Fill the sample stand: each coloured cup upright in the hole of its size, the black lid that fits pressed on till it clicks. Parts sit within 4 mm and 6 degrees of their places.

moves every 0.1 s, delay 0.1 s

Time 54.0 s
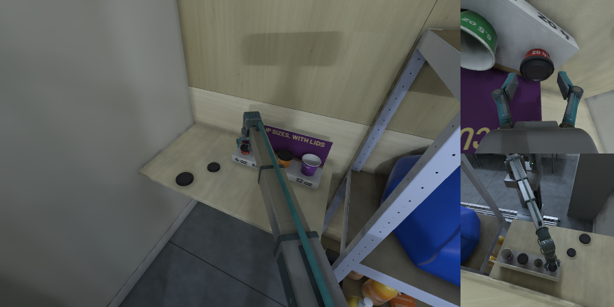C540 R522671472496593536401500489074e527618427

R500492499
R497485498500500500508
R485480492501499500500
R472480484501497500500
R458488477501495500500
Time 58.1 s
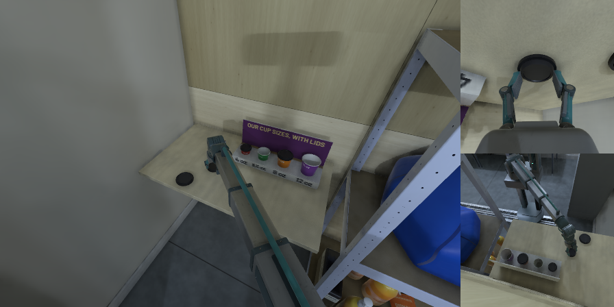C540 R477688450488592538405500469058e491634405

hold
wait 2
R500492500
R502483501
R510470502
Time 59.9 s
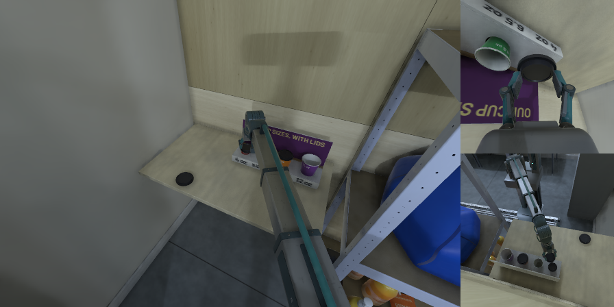C540 R524659457495592539401500489058e528609410

R558497508500508500500
R546505507500506500500
R532510505500504500500
R517509503
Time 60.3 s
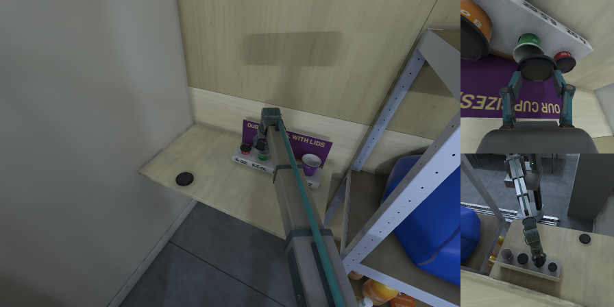C540 R542658460499592539400500497058e542607412

R508506501
hold
hold
hold
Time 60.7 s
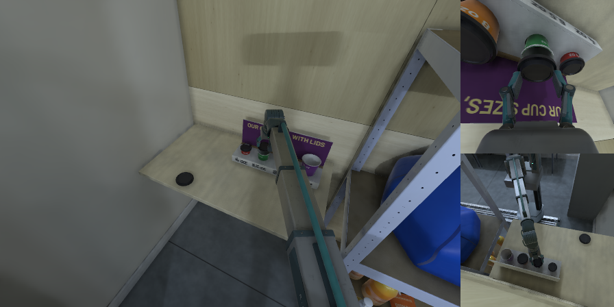C540 R545660460499592539400500498058e546609413

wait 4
R500507501
R499513501
R499517501
R499516501
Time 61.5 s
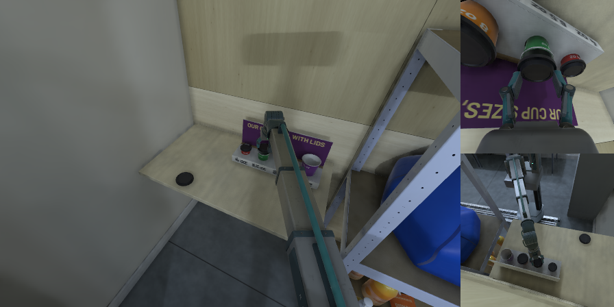C540 R545662460499592539400500498058e546611413

R500513501
R500511501
R500510500
R500509500
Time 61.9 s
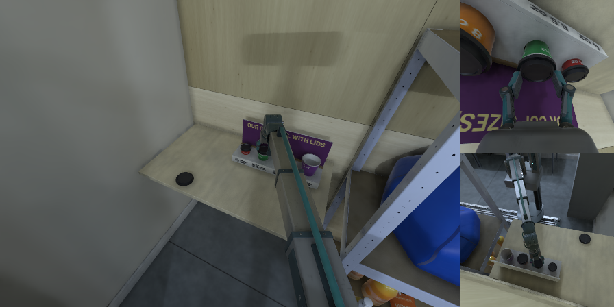C540 R545666461499592539400500498058e545615413

R500508500
R500510500
hold
hold
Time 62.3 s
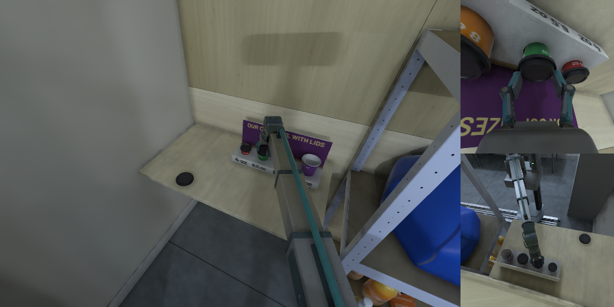C540 R545668461499592540400500498058e545617414

hold
R500504501
R500501501500500500524
R500500501
hold
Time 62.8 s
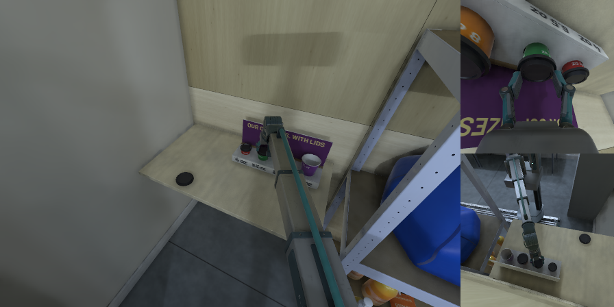C540 R545667461499592540400500498058e545617413

hold
hold
hold
hold
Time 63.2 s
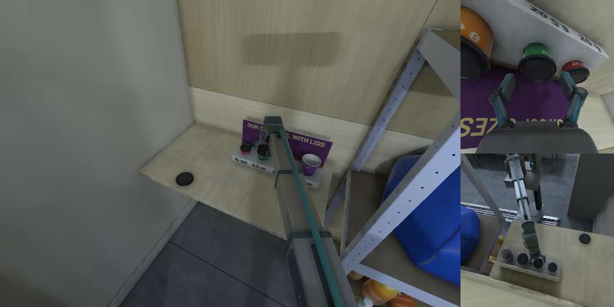C540 R545667461499592540400500498082e545617413

hold
R499490499
R495482498500500500514
R479477493500498500500
R461479487499495500500
R444488483499493500500
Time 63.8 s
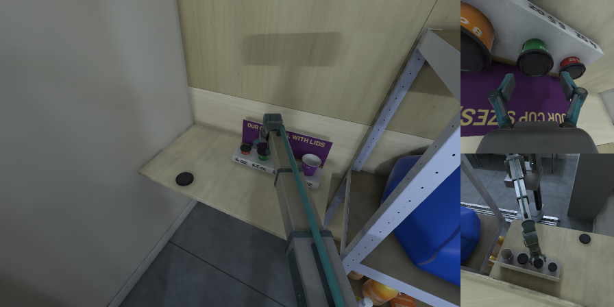C540 R543663460499592540400500498082e544613412

R434496480500491500500
R431504478500491500500
R429508477500490500500
R429510477499490500500
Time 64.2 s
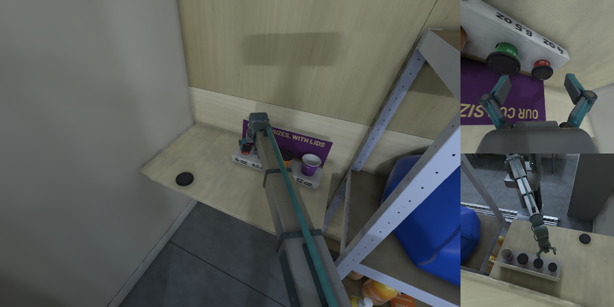C540 R524661454496592540401500489096e529610407

R429510477499490500500
R429510477500490500500
R429510477500491500500
R429511477500491500500
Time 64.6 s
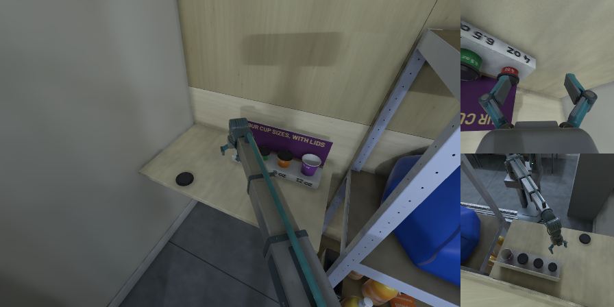C540 R501664447492592538402501478096e511613401

R429511477499491501500
R429511477499490501500
R429510477499490501500
R428511477500490500500
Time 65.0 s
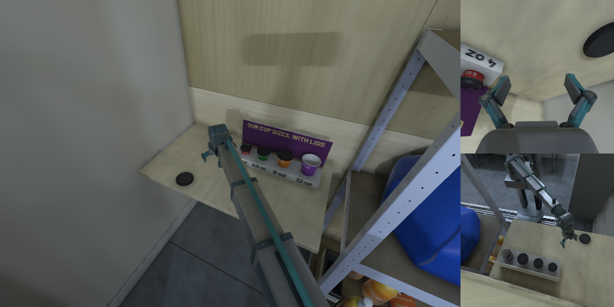C540 R478667439488592537405500469096e493616395

R429512477500490500500
R432516478500490500500
R438519480500491500500
R452521485500493500500
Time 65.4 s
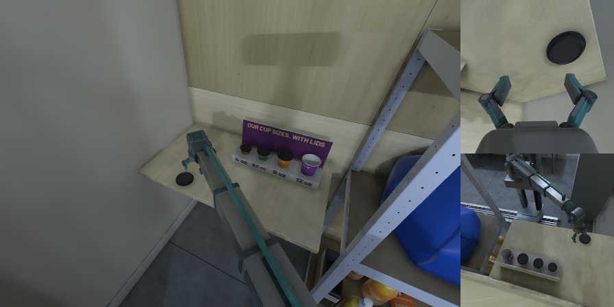C540 R455671432484592535409501458096e474619389

R466519489500495501500
R481513494
hold
hold
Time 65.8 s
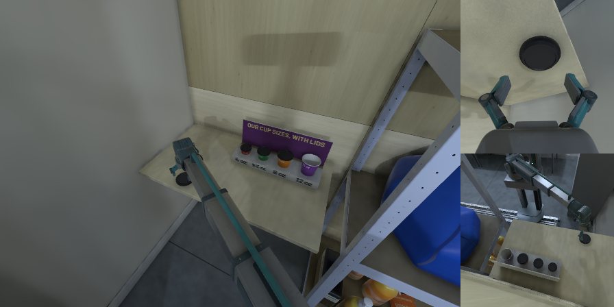C540 R442677428482592534412501453096e464625386

hold
hold
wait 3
R499508501
R498516502
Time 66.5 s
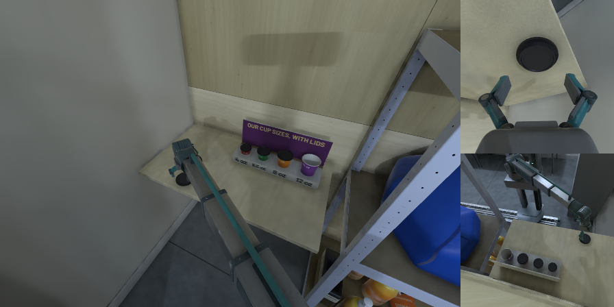C540 R441678428481592534412500452096e464625386

R497523503
R497524504499500500500
R498522503
R499519503
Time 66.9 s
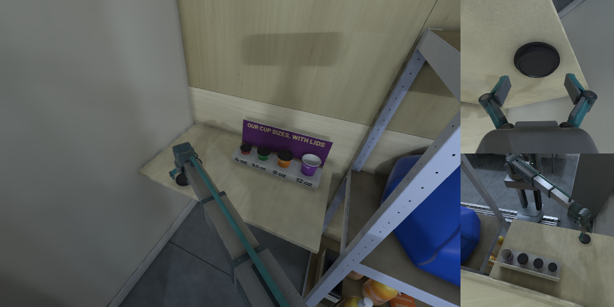C540 R440684428481592534412500452096e463630387

R499513502
hold
hold
R500501500
